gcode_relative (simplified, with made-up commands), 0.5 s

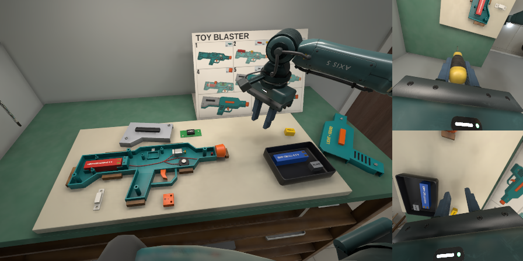R 445 -344 106, 0 0 -100, 97 25 0, 34. L 586 277 300, 1 0 -100, -98 21 -1, 29. Base. Head -19 43. Camera 108 -27 459, 69 -24 -68, -33 -95 0

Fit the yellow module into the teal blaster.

T1 G91 G1 X-9.3 Y-98.5 Z-21.7 A0.0 B-0.1 C-34.2 S34.2
T2 G91 G1 X0.0 Y0.0 Z0.0 A0.0 B0.0 C0.0 S0.4
